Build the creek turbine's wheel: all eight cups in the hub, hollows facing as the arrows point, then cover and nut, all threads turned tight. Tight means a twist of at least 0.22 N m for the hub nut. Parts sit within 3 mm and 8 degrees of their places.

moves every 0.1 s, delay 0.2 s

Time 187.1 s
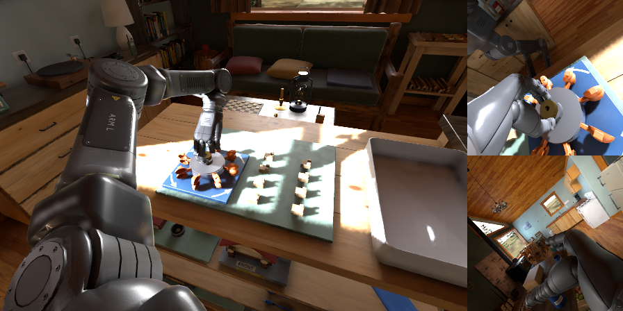C540 R620482218573509568568477430096t515488623i521606624m504606625r487607622l472604602e557501128 L470610385499600501501499600034t513476625i524428625m507427625r490457555l478458550e439540348 E549538

L498499500500456499500t502508499i500497500m500498500r500502505l500502504
L499499500500456499500t501502500r500503504l501502506
L500499499500464500500r500502504
L502499499500482500500l501500504
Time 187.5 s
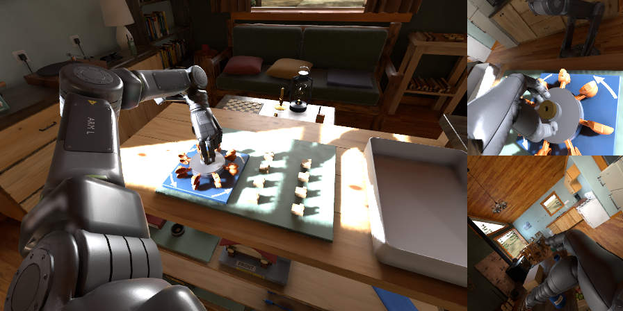C540 R619482218573509568568477430096t515488623i521606624m504606625r487607622l472604602e558501128 L470610385500600500446500584046t515484624i524424625m507423625r490459561l478461555e425543343 E549538

L502499499500495500500l500500502
Lt500499500r500500502l500500502
hold
L501500500500501500500t500495500i500504500m500505500r500499502
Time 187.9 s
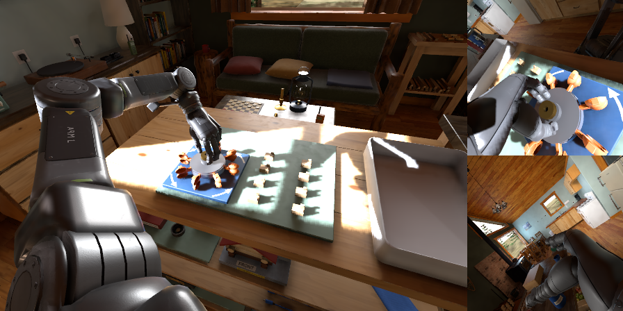C540 R620482218573509568568477430096t515488623i521606624m504606625r487607622l472604602e558501128 L470610385500600500433500574044t515483624i524424625m507424625r490461564l478461559e421545341 E549538

L501500500500502500500
L501499500500502500500i500504500m500505500
Lt500496500i500504500m500505500
L501499500500501500500i500504500m500505500
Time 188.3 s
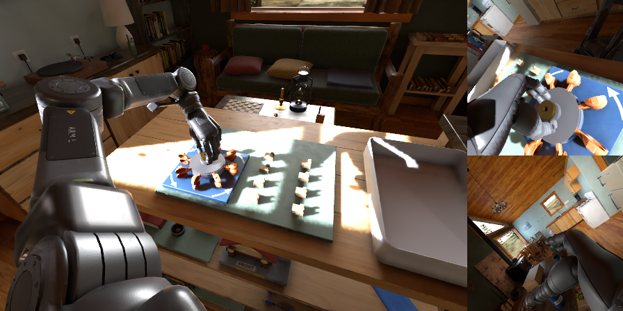C540 R619482218573509568568477430096t515488623i521606624m504606625r487607622l472604602e558501128 L470610385500600500435500576035t515478624i524428625m507428625r490460566l479461560e421545341 E549538

L501499500500502500500t500497500i500504500m500500499
Lt500497500i500504500m500499499
L501499500500502501500t500499500i500499500
L501499500500504501500t500491498i499504499m499507498r500500499l500500499
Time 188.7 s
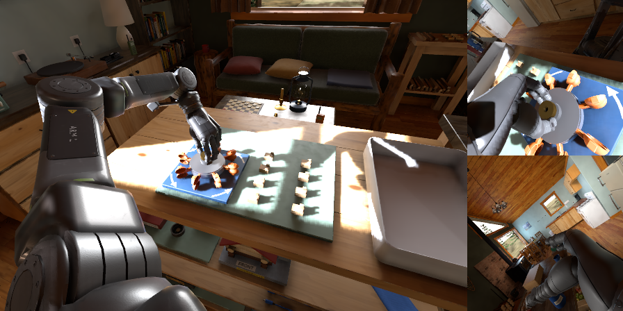C540 R619482218573509568568477430096t515488623i521606624m504606625r487607622l472604602e558501128 L470610385500600500436500577031t515476624i524431625m507429625r490460566l479461560e422545341 E549538

L501499500500506500500t501480494i498510497m499513496r500500497l501500497
L502499500500509500500t502471490i498516496m499517495
L502499500500512500500t502474491i498514496m500514495r500500497
L501499500500513500500t501474491m500514495r500500497l501499497
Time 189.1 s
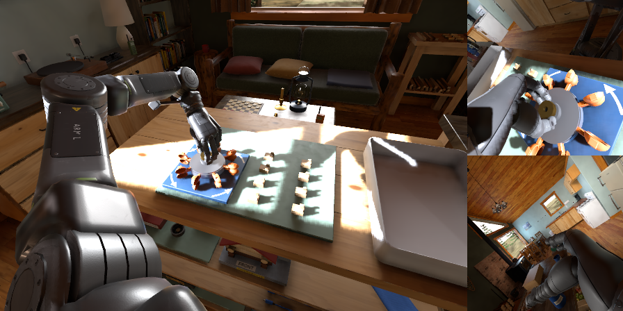C540 R619482218573509568568477430096t515488623i521606624m504606625r487607622l472604602e558501128 L470610385500600500443500582027t516474624i524432625m506431625r490460564l479461557e425544343 E549538

L501499500500512500500t500472490i498514496m500514495
L501499500500511500500r500500497
L501499500500511500500t499472490r500500497l500500498
L501499500500511501500
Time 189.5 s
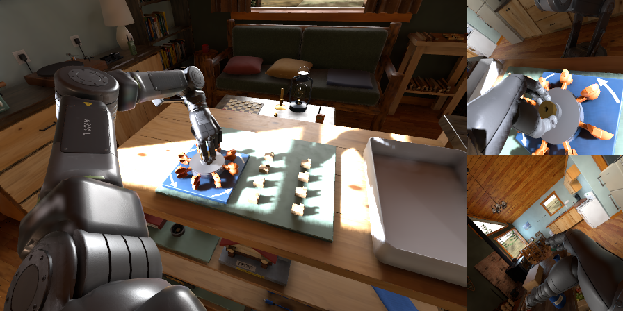C540 R619482218573509568568477430096t515488623i521606624m504606625r487607622l472604602e558501128 L470610385500600500458500591027t518474624i523432625m505432625r490460561l479460555e429542345 E549538

L501499500500511501500t498473490r500499497l500500498
L501499500500511500500
L501499500500511500500
L501499499501510500500t496473490r499499499l500499499
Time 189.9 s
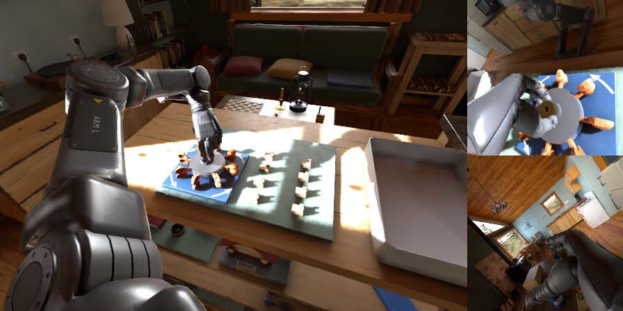C540 R619482218573509568568477430096t515488623i521606624m504606625r487607622l472604602e557501128 L470610385500600500473500596027t518474624i523432625m505432625r491459558l479460552e433541346 E549538

L500499499500508500500
L500499500500505500500
L499499500500504501500m501512495r500499499l500499499
L499499499500504501500
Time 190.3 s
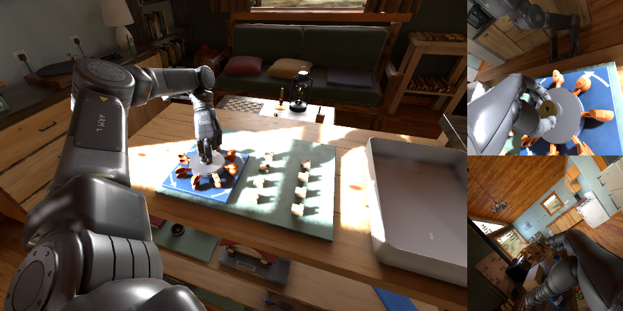C540 R619482218573509568568477430096t515488623i521606624m504606625r487607622l472604602e557501128 L470610385500600500484500599026t516473624i523431625m505433625r490459557l478459552e435541347 E549538

L499499499500504500500
L499499499500504500500
L499499499500504500500
L499499499500504501500
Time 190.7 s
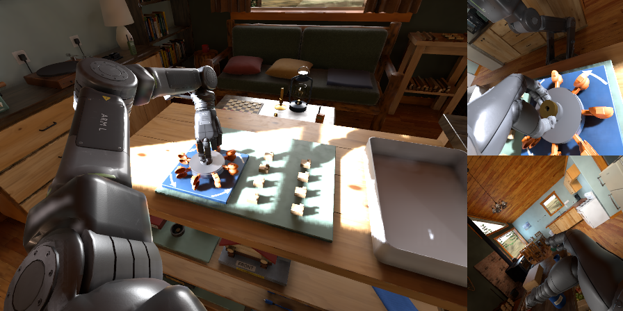C540 R619482218573509568568477430096t515488623i521606624m504606625r487607622l472604602e557501128 L470610385500600500489500599026t516473624i523431625m506433625r490458556l478458551e436540347 E549538

L499499500500504501500t497473490i499516495m500512496r500499500
L498499500500504500500
L498499499500504500500
L498499499500504500500
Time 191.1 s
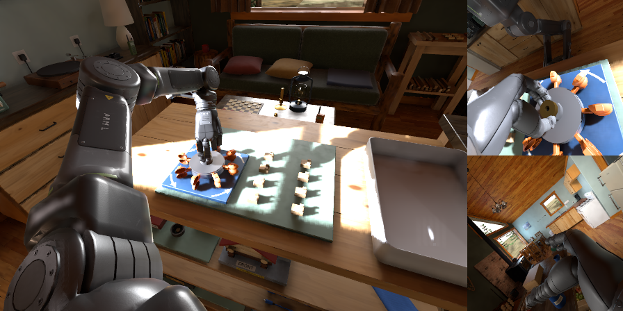C540 R619482218573509568568477430096t515488623i521606624m504606625r487607622l472604602e557501128 L470610385500600500494500600026t515473624i524431625m506433625r490457556l478458551e437540347 E549538

hold
hold
L499499499500504501500
L499499500500507501500
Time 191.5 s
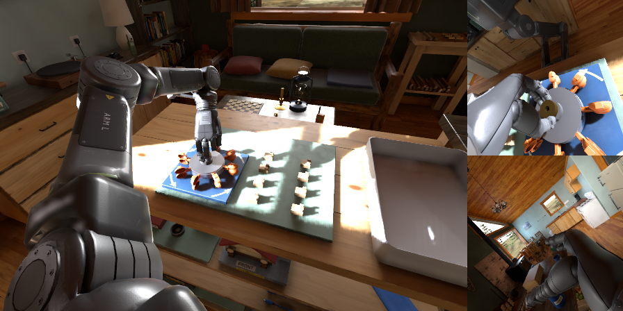C540 R619482218573509568568477430096t515488623i521606624m504606625r487607622l472604602e557501128 L470610385501600500497500600026t515473624i524431625m506433625r490457556l478458551e437540347 E549538

L498499500500509501500
L498499499500509500500
L498499499500509500500
L498499500500509500500
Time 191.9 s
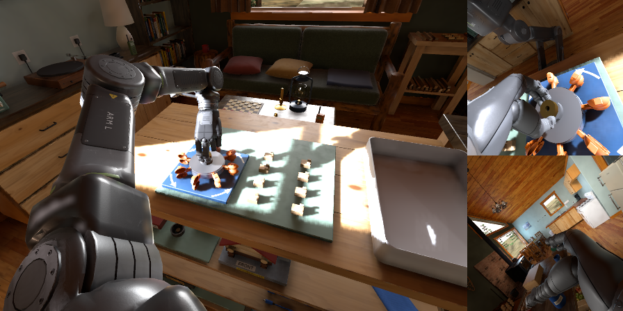C540 R619482218573509568568477430096t515488623i521606624m504606625r487607622l472604602e557501128 L470610385500600500508500600026t515473624i524431625m505434625r490457556l478458551e439540348 E549538

hold
L498499499501503501500
Lt496474490
hold
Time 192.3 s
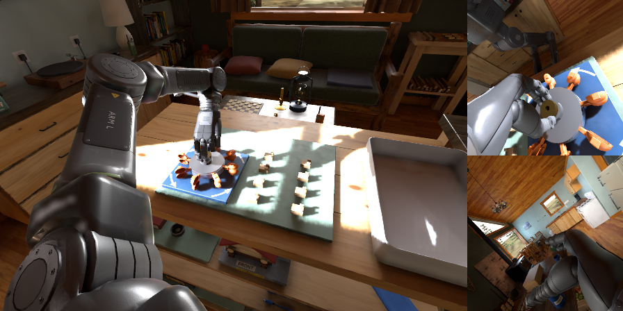C540 R619482218573509568568477430096t515488623i521606624m504606625r487607622l472604602e557501128 L470610385500600500514500599026t516473624i525431625m505434625r490457556l478458551e440539348 E549538

hold
L499499500500504500500
L499499500500508500500
L499499500500509501500
L499499500500510501500
